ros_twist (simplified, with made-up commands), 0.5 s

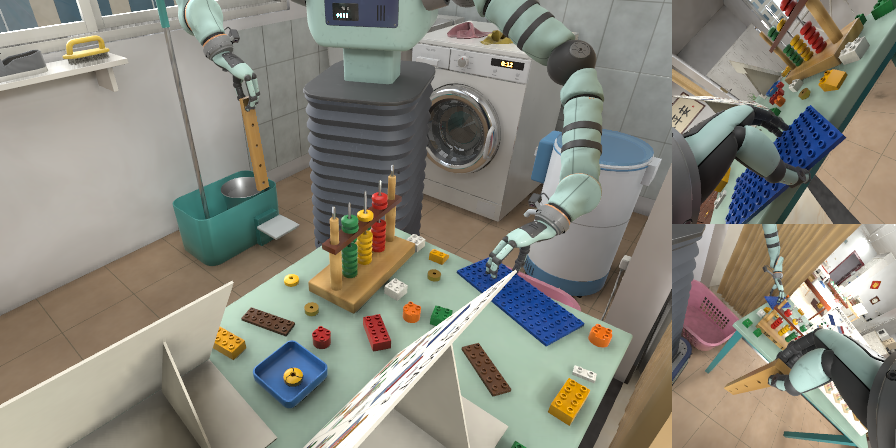R 382 -167 991, -1 2 -100, 36 93 1, 7, tips 13 28 104, 20 47 104, 5 47 105. L 469 425 742, 23 -20 -95, -72 62 -30, 60, tips 13 -3 104, 20 -75 105, 5 -76 105. Base. Camera 1230 371 1320, -77 -31 -55, -35 94 -3

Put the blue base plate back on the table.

right_twist: {linear: {x: 0.000, y: 0.000, z: 0.000}, angular: {x: 0.00, y: 0.00, z: 0.00}}
right_gripper: {position: 0.000}
right_thumb: {thumb_x: 0.000, thumb_y: 0.000, thumb_z: 0.000}
right_index: {index_x: 0.000, index_y: 0.000, index_z: 0.000}
right_middle: {middle_x: 0.000, middle_y: 0.000, middle_z: 0.000}
left_twist: {linear: {x: 0.052, y: -0.036, z: 0.000}, angular: {x: -0.01, y: -0.02, z: 0.32}}
left_gripper: {position: 0.060}
left_thumb: {thumb_x: 0.000, thumb_y: 0.000, thumb_z: 0.000}
left_index: {index_x: 0.000, index_y: 0.000, index_z: 0.000}
left_middle: {middle_x: 0.000, middle_y: 0.000, middle_z: 0.000}
cmd_vel: {linear: {x: 0.000, y: 0.000}, angular: {z: 0.000}}
